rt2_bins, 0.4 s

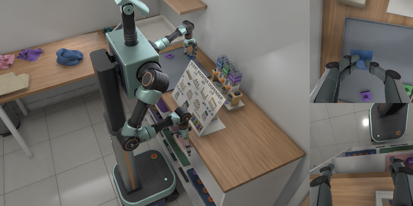R 206 -280 40, 0 -11 -99, 9 99 -11, 126, tips 0 -75 146, 12 74 147, -12 74 147. L 596 356 148, 9 -12 -99, -99 -13 -7, 11, tips 0 15 145, 12 -12 146, -12 -14 147. Base. Camera -251 -1087 1315, 24 66 -71, 92 -40 -6

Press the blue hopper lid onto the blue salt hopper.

0 128 128 128 128 128 128 0 128 128 128 128 128 128 128 128 128 178 71 176 121 123 127 255 128 127 127 128 129 127 128 129 127 128 128 128
